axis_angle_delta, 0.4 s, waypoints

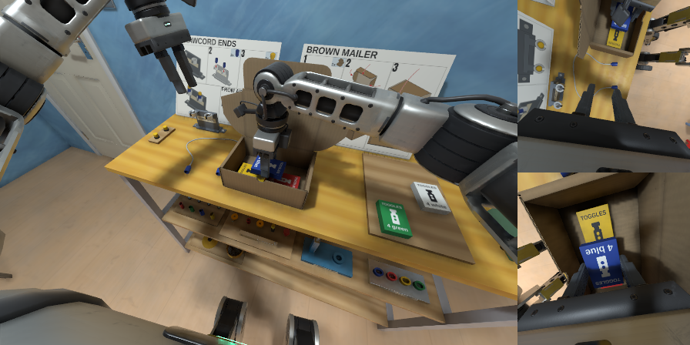R 456 61 65, -1 0 -100, 99 -14 -1, 55. L 506 275 238, -3 -24 -97, -99 12 0, 32. Base. Head 12 47. Camera 118 17 399, 67 14 -73, 21 -98 0

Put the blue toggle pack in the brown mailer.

right position: 0.0 -0.1 -2.7; rotation: -0.57 -0.51 -0.65 0.4; gripper: 7.0
left position: 0.0 0.0 0.0
base: 0.0 0.0 0.0
